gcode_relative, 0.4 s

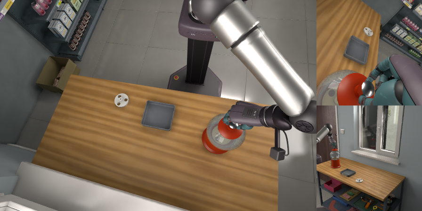R 552 176 318, 0 0 -100, -22 -98 0, 13, tips 15 27 124, 16 65 125, 6 44 73, -10 40 65, -21 39 58. Base. Camera 735 27 939, -31 -20 -93, -23 96 -14

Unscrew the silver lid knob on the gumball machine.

G91 G1 X0.4 Y-0.7 Z0.3 A0.1 B-0.3 C39.1 S0.0
M100 (thumb) 0.3 4.4 -1.4
M100 (index) 1.1 -4.5 -1.7
M100 (middle) 0.1 0.1 -2.7
M100 (ring) 0.1 -0.2 -2.7
M100 (little) 0.7 0.5 -2.6
